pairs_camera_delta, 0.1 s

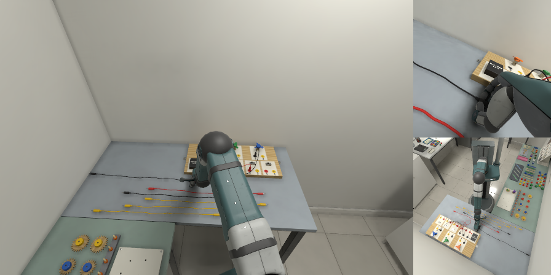R -85 253 1075, -33 70 64, 12 -64 76, 2, tips 19 33 105, 19 57 107, 6 44 70. Base. Camera 873, 0 -77 -63

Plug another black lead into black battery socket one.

position x=+1 y=+2 z=+1 rotation rx=+0.0 ry=-2.5 rz=-14.3 grip=-1 thumb thumb_x=-1 thumb_y=+0 thumb_z=+0 index index_x=+0 index_y=-1 index_z=+0 middle middle_x=+0 middle_y=+0 middle_z=+0 | base forward=+0 left=+0 turn_left=+0.0
